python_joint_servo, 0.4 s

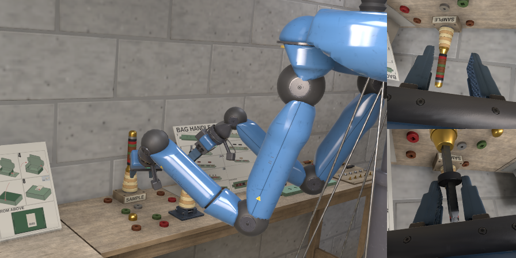R joints -36 19 111 -9 -89 10, 556 88 198, 61 26 -75, -39 92 0, 30. L joints 28 8 119 42 -92 -43, 551 301 189, 68 -39 -62, 50 87 0, 49. Torso joints 617. Base. Camera -514 1198 622, 68 -71 -20, -71 -70 8
right.servo_j([-0.628, 0.326, 1.941, -0.153, -1.551, 0.177])
right.gripper.move(0.030)
left.servo_j([0.495, 0.137, 2.076, 0.733, -1.609, -0.754])
left.gripper.move(0.049)
torso.move(0.617)
base.move(0.000, 0.000, 0.000)

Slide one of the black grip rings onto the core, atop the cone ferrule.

right.servo_j([-0.627, 0.266, 1.875, -0.153, -1.427, 0.196])
right.gripper.move(0.043)
